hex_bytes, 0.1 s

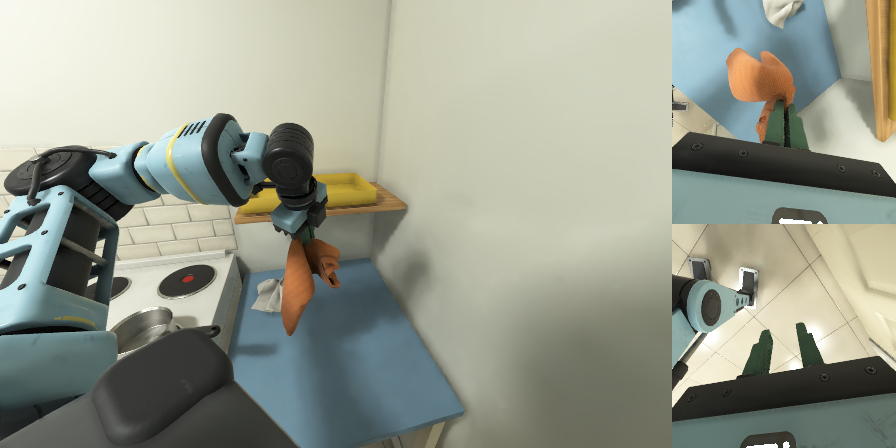R 260 922 -218, 0 100 -1, 96 0 -26, 32. L -62 240 430, 3 90 44, 50 -39 77, 4. Base. Head 36 26. Camera 1472, 0 44 90, 100 0 0

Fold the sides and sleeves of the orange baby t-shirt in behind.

800800800800800800B5D7BA82B8067FE7F9811FBF7F3815816800800
